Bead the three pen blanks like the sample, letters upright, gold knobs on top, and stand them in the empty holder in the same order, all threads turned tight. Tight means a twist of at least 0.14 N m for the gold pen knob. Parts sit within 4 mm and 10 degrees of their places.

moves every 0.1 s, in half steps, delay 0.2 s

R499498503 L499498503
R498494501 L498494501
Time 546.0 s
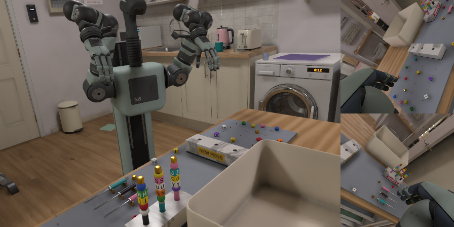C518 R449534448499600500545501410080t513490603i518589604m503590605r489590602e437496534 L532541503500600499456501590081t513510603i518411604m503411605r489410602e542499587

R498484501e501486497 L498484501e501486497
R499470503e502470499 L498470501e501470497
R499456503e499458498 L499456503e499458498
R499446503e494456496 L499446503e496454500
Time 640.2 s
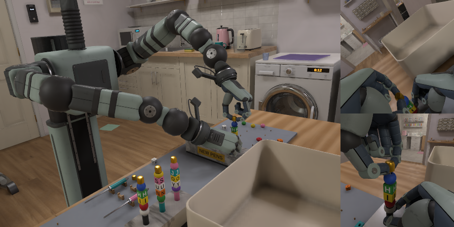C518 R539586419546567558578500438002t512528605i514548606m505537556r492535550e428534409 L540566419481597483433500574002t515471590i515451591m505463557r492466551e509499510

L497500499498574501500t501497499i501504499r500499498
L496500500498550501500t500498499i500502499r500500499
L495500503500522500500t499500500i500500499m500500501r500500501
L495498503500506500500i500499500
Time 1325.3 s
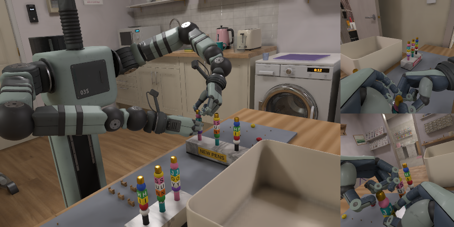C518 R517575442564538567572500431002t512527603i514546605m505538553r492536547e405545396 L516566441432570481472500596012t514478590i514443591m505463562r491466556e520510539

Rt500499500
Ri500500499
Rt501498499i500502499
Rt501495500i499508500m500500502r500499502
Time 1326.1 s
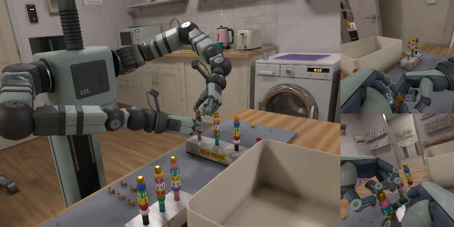C518 R517575442564538567572500431013t513520604i513555605m505537554r492535548e405545396 L516566441432570480472500596012t514478590i515443592m505463562r491466556e520510539

Rm500500505
Rm500500502
Rm500500502r500500501
hold
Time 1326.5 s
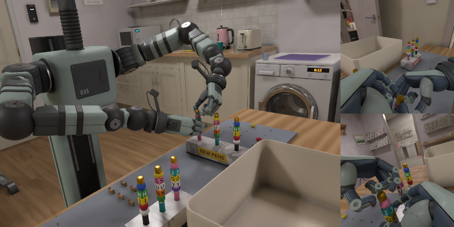C518 R517575442564538567572500431019t513517605i513561605m505537561r492534555e405545396 L516566441432570480472500596012t514478590i515443592m505463562r491466556e520510539

hold
R477492480e473504491 L510474506
R454486460498498501500 L521450516501500497500
R428474442490494507500 L528444549505498487500e488470544
R411462434477486513500 L530452585508494474500
R398454431470482517500 L533458611509492469500
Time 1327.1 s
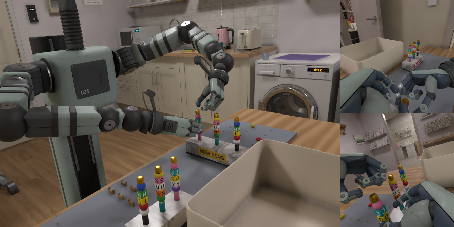C518 R512574437564538567572500431018t513517605i513561605m505537562r492534555e399545394 L519561442432571480472500596012t514478590i515443592m505463562r491466556e519508541

R395454429469482519500 L534460621512492465500
R394456427470482521500 L535464619512492465500
R395456424470482521500 L533468611511494468500
R395456424469480519500e420462514 L526476587510496475500
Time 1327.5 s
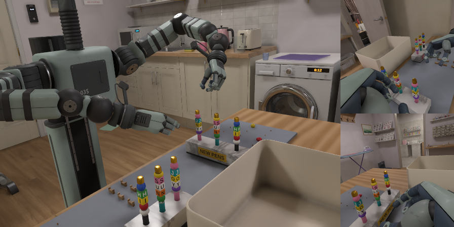C518 R492566422552557564580496440018t513518605i513561605m505537562r492534555e379531390 L526552464450585482467500594012t514478590i515443592m505463562r491466556e513500560

R394456427468480520500e432472515 L518482560509496482500e483500535
R393456425468482520500 L510490531
R395456424468482522500
R396458428470480521500
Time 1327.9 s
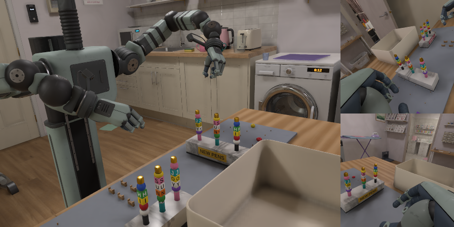C518 R469558406534577554587495452018t513518605i513561605m505537562r492534555e360523392 L532547482467593486463501593012t514478590i515443592m505463562r491466556e506498574

R403460433471482518500
R422468449477486516500
R446478466484490512500
R473488482
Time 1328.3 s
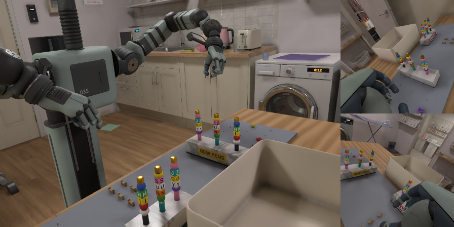C518 R447550390517591539593498464018t513518605i513561605m505537562r492534555e351518396 L533547483468594487463500593012t514478590i515443592m505463562r491466556e506498574

hold
R498498501
hold
R499498503
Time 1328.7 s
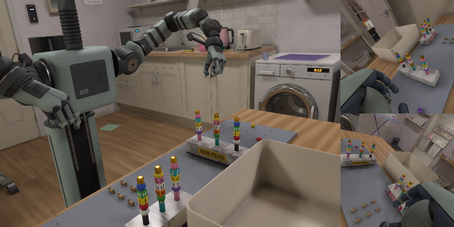C518 R440547384511594533595500468018t513518605i513561605m505537562r492534555e350516397 L533547483468594487463500593012t514478590i515443592m505463562r491466556e506498574

hold
R501500502
R501500502 L499498503499500498500
hold
hold
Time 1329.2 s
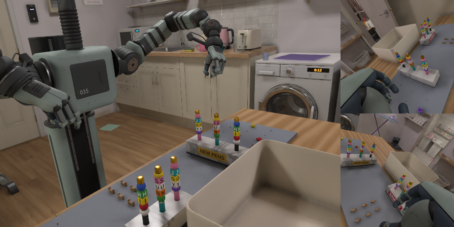C518 R440547385511594533595500468018t513518605i513561605m505537562r492534555e350516397 L533547483468594487463500593012t514478590i515443592m505463562r491466556e506498574

R499498503
hold
L493504490500494500500
L485510469499484503500
L475520443497472504500
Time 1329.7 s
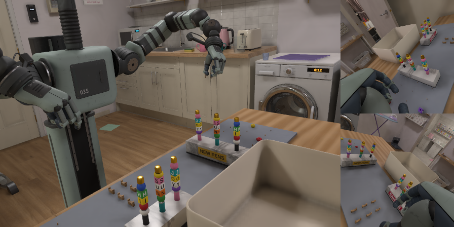C518 R440547385511594533595500468018t513518605i513561605m505537562r492534555e350515397 L533547483469594487462500593012t514478590i515443592m505463562r491466556e506498574

L466530421497460504500
L458534405497454504500
L455536397495450504500
R498500501 L455536397495450503500
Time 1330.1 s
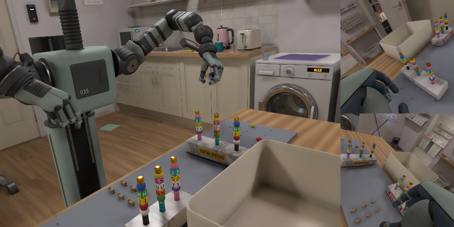C518 R440547385511594533595500468018t513518605i513561605m505537562r492534555e350515397 L528552469470593479442500582012t514478590i515443592m505463562r491466556e507496568

L458534403495452503500
L464528420495460503500
L472520442496470502500
L483510470496482502500
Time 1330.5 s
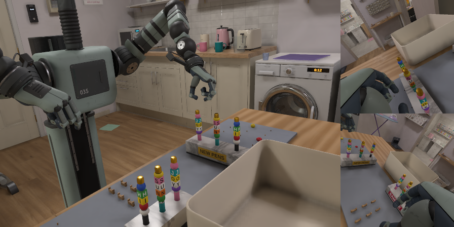C518 R440547384511594533595500468018t513518605i513561605m505537562r492534555e350515397 L519560447477591467418500557012t514478590i515443592m505463562r491466556e508487545

L493504490
hold
hold
hold
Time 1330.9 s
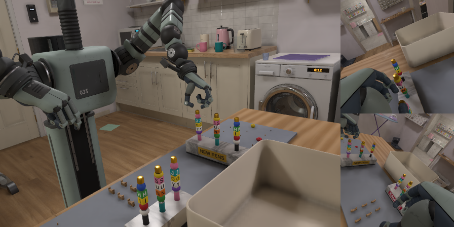C518 R440547384511594533595500468018t513518605i513561605m505537562r492534555e350515397 L516562441480590462412500547012t514478590i515443592m505463562r491466556e505485532

hold
hold
L502498504
hold
hold
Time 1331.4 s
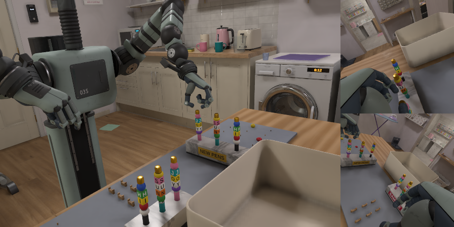C518 R440547384511594533595500468018t513518605i513561605m505537562r492534555e350515397 L516562441480590462412500547012t514478590i515443592m505463562r491466556e505485532

hold
L501510502
L501522502
L501526502
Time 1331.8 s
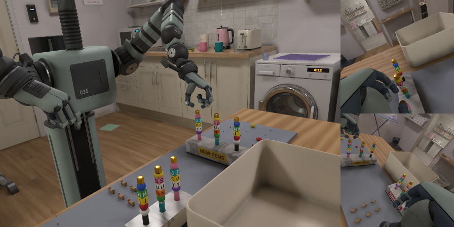C518 R440547385511594533595500468018t513518605i513561605m505537562r492534555e350515397 L517562441480590462412500547012t514478590i515443592m505463562r491466556e505485532

L502524504
hold
L499504503
Le504506498
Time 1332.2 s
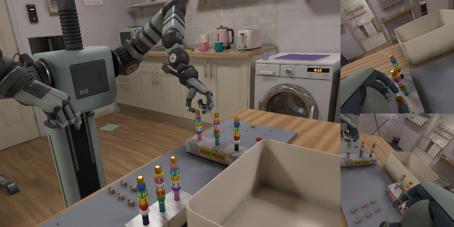C518 R440547384511594533595500468018t513518605i513561605m505537562r492534555e350515397 L517567441480591463412500547012t514478590i515443592m505463562r491466556e507488530

Lt500497501i500504500
Lt500495501i500505500
Lt500496500i500505500
Lt500497500i501505500
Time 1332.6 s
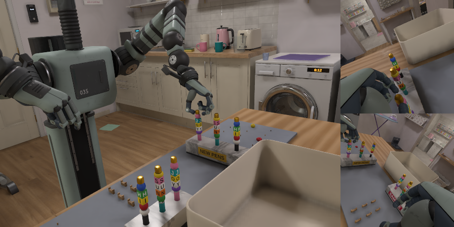C518 R440547385511594533595500468018t513518605i513561605m505537562r492534555e350516397 L517567441480590462412500548012t514478590i515444592m505463562r491466556e507488530

Li501505500
Lt500498500i501505500
Lt500502499i500501499
Lt500499498i500502498m500500499r500500499
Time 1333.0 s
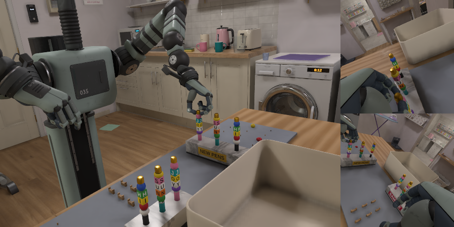C518 R440547385511594533595500468018t513518605i513561605m505537562r492534555e350516397 L517567441480590462412500547004t514473591i515450592m505463562r491466556e507488530

Li500502498m500500497r500500497
Lt501497499i501503499
Lm500500497
Lt501497499m500500497r500500498
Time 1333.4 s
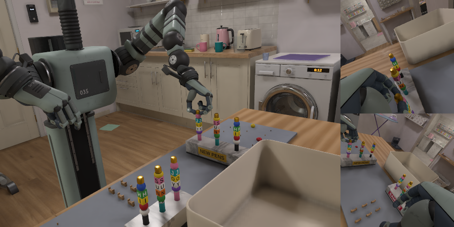C518 R440547384511594533595500468018t513518605i513561605m505537562r492534555e350516397 L517567441480590462412500547004t514474590i515451591m505463561r491466555e507488530

Li500503499r500500498
Lm500500498r500500498
L502498504t500497499r500499498
hold
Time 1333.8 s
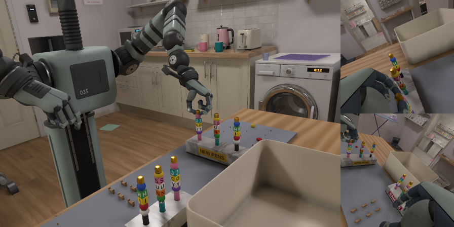C518 R440547385511594533595500468018t513518605i513561605m505537562r492534555e350516397 L517567441480590462412500547004t515474590i516452592m505463557r491466552e507488530

L504498503
L504498505
Lt500498499i500502499
L502498504t501500500i500500499
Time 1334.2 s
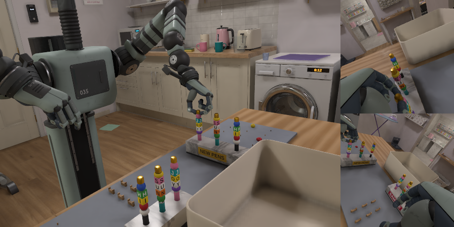C518 R440547385511594533595500468018t513518605i513561605m505537562r492534555e350516397 L517567441480590462412500548004t514474590i515452592m505463556r491465550e507489531

Lt500501500i500499500
Li500499500
Lt500502500i500499500
Lt500502500i500498500
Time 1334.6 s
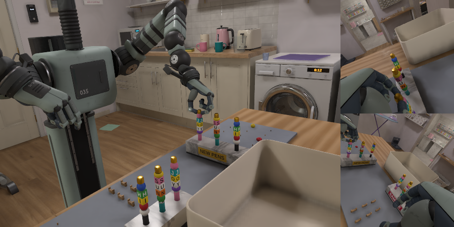C518 R440547385511594533595500468018t513518605i513561605m505537562r492534555e350516397 L518567441480590462412500547004t515474590i515451592m505463556r491465550e508489531

Lt500505500i500495500
Li499493500m500500503r500501503
Lt500502500m500500504r500501504
Lm500500505r500501504
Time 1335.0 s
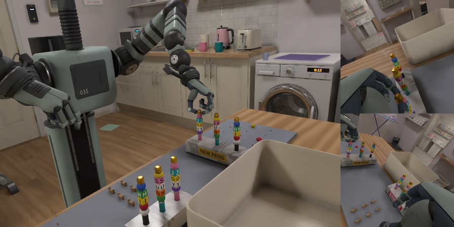C518 R440547385511594533595500468018t513518605i513561605m505537562r492534555e350516397 L518567441480590462412500547008t514477590i515449592m505463556r491465550e508489531

Lr500500503
Lm500500502
hold
Lt500499501m500500501
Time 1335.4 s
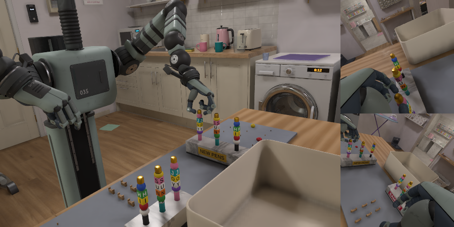C518 R440547385511594533595500468018t513518605i513561605m505537562r492534555e350516397 L518567441480590462412500547013t514479590i514443592m505463561r491466554e508489531

hold
Lt500499500
hold
L501486506
L503460512
L515444535502510499500
L527446569503528496500
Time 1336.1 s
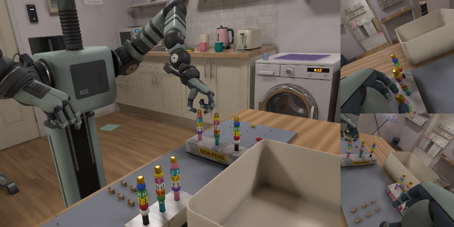C518 R440547384511594533595500468018t513518605i513561605m505537562r492534555e350516397 L518565442480591463412500547012t514478590i514443592m505463562r491466555e507488532

L536456598503546496500
L542460615505556496500e511546639
L544462619505560496500
L540464616505558496500
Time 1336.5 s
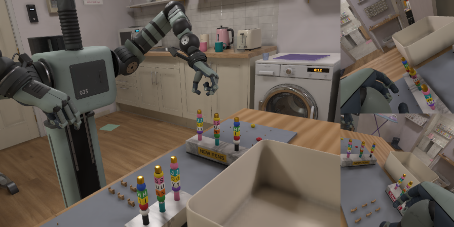C518 R440547385511594533595500468018t513518605i513561605m505537562r492534555e350516397 L524555457474592470426501567012t514478590i514443592m505463562r491466555e508488551

L533470597505550496500
L523476571505538496500
L514486542504522498500e499508512
L504492518
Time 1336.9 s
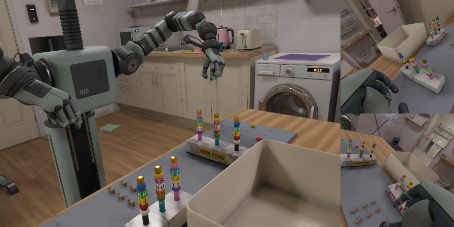C518 R440547385511594533595500468018t513518605i513561605m505537562r492534555e350516397 L532548480469593484457501590012t514478590i514443592m505463562r491466555e506498573

L500498504
hold
hold
hold
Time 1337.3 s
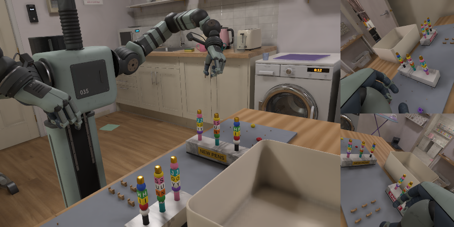C518 R440547385511594533595500468018t513518605i513561605m505537562r492534555e350516397 L533547484468594487462500593012t514478590i514443592m505463562r491466555e506499575

hold
hold
hold
hold
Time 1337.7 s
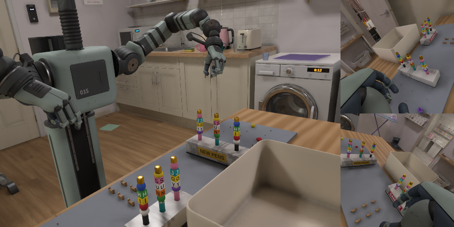C518 R440547385511594533595500468018t513518605i513561605m505537562r492534555e350516397 L533547484468594487462500593012t514478590i514443592m505463562r491466555e506499575

hold
hold
hold
hold
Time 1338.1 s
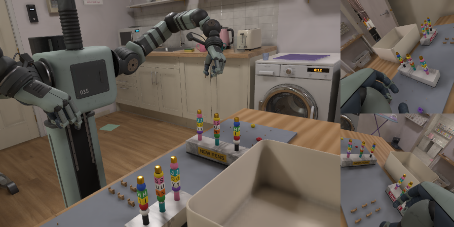C518 R440547385511594533595500468018t513518605i513561605m505537562r492534555e350516397 L533547484468594487462500593012t514478590i514443592m505463562r491466555e506499575

done
